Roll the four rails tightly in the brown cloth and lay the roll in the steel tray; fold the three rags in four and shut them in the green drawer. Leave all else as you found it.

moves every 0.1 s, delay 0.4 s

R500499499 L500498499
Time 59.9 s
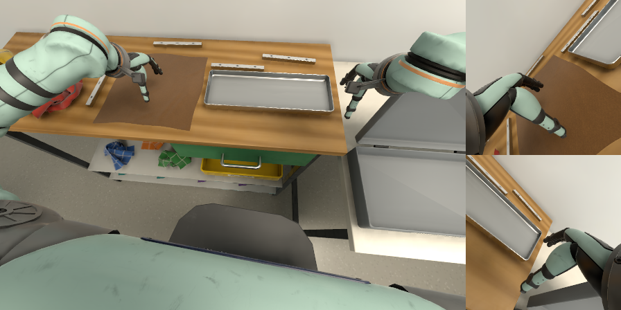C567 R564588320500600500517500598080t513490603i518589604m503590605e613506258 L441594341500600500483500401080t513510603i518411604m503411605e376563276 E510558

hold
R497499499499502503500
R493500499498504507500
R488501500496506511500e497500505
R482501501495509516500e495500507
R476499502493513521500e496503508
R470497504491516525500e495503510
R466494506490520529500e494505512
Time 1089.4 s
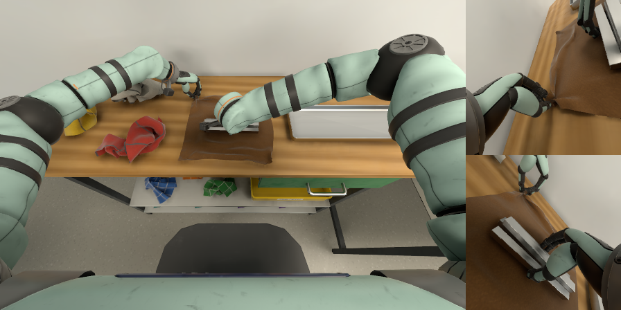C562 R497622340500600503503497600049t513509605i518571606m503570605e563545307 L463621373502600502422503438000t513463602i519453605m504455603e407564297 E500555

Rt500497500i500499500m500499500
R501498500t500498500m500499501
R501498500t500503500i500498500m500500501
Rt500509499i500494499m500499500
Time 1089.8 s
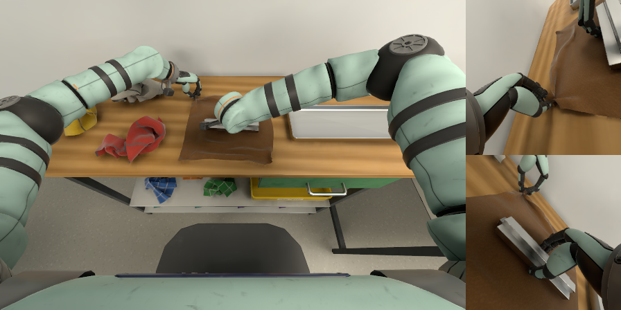C562 R497622341500600502503498600037t513516604i518566605m503566605e563546307 L463621373502600502422503438000t513463602i519453605m504455603e407565297 E500555

R501499500t500501500i500499500m500499500
Rt500499500m500495500
Rt500504500i500498500m500499500
Rt501510499i500494499m500498499
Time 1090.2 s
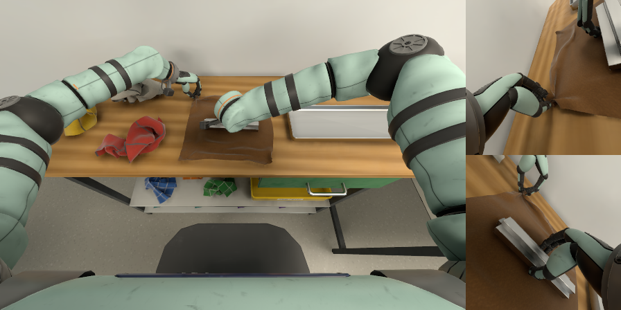C562 R497622341500600503503497600038t513514604i518565605m503566605e563546307 L463621373502600502422503438000t513463602i519453605m504455603e407564297 E500555

Rt501516498i499491499m500498499
Rt501515497m500497499
Rt501515497i499491498m500496499
Ri500491498
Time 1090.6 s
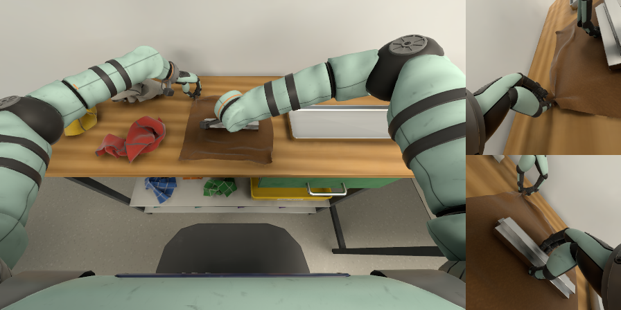C562 R497622342500600503503497600037t513514604i518564605m503564605e563546307 L463621373502600502422503438000t513463602i519453605m504455603e407565297 E500555

hold
hold
hold
R500498499t500514497
hold
hold
Rt501514497
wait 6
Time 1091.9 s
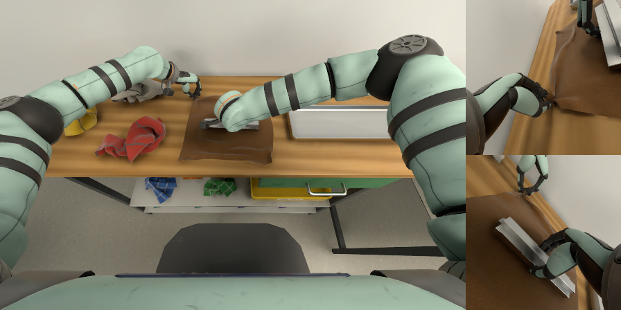C562 R497622342500600503503497600035t513516604i518563605m503564605e563546307 L463621373502600502422503438000t513463602i519453605m504455603e407564297 E500555

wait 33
Rm500496500
hold
hold
Rm500496499
hold
hold
R501498500
hold
hold
hold
R501497499t501507499i500496500m500498500
Rt500499500i500499500m500499500
Ri500501500m500501500
Rt500499500i500501500m500502500
R500497498t500499500i500502500m500503500
Rt500498500i500503500m500503500
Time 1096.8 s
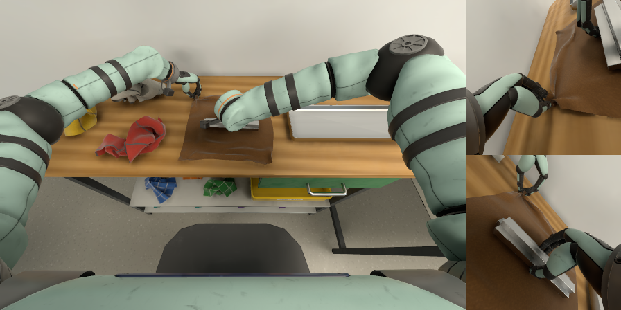C562 R497622342500600503503497600037t513514604i518564605m503564606e563545307 L463621373502600502422503438000t513463602i519453605m504455603e407564297 E500555

Rt500494500i500506500m500505500
R501499499t500495500i500504500
hold
hold
hold
